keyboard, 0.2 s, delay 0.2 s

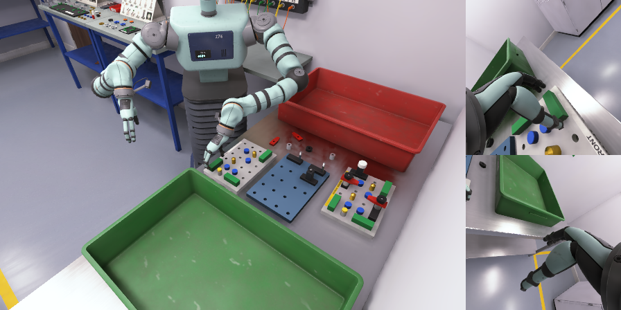R -361 591 791, 1 100 0, 8 0 -100, 81, tips 13 -10 103, 18 89 104, 3 90 105. L -89 732 781, 0 100 0, 65 0 76, 71, tips 12 2 105, 20 -81 106, 5 -81 105. Base. Camera 783, -2 67 74, 100 3 0

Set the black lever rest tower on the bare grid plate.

L> d2 r6 x1 thumb 0 -1 0 index 0 1 0 middle 0 2 0
